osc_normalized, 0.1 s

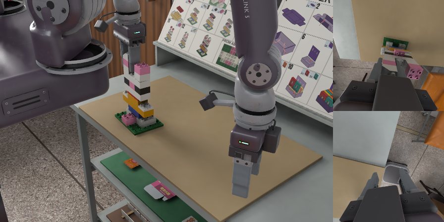R 252 -438 160, -1 1 -100, -90 -44 0, 60. L 355 91 180, 0 0 -100, -11 -99 0, 36. Base. Camera -222 -811 639, 53 68 -50, 79 -62 -1

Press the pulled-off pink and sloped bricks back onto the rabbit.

[0.000, 0.000, 0.000, 0.000, 0.000, 0.000, -0.29, 0.001, 0.002, -0.006, 0.000, 0.000, 0.000, 0.46, 0.000, 0.000, 0.000]
